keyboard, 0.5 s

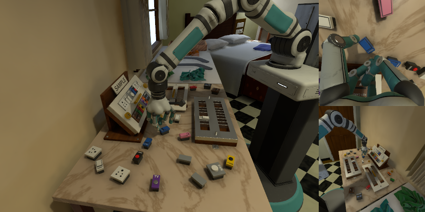R -19 458 600, 0 100 0, -86 0 -51, 42, tips 0 -59 147, -20 7 91, 8 11 147, -8 11 147, 14 4 117. Base. Camera 1294, -2 51 86, 100 5 0

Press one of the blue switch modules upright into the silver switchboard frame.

> a1 f23
